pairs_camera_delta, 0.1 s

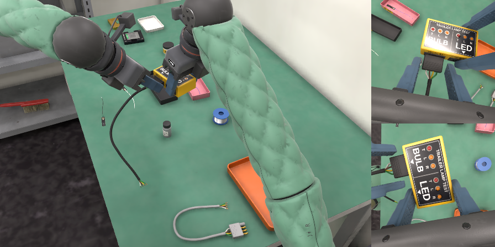R -8 -90 769, -22 49 84, 75 -46 47, 57. L -79 -94 767, 50 22 83, 66 52 -54, 41. Camera 1530, 0 -72 -70

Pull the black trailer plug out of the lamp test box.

R: position x=+0 y=+0 z=+0 rotation rx=+0.0 ry=-0.1 rz=+0.1 grip=-10 | L: position x=+2 y=+1 z=+3 rotation rx=+0.1 ry=+0.1 rz=+0.0
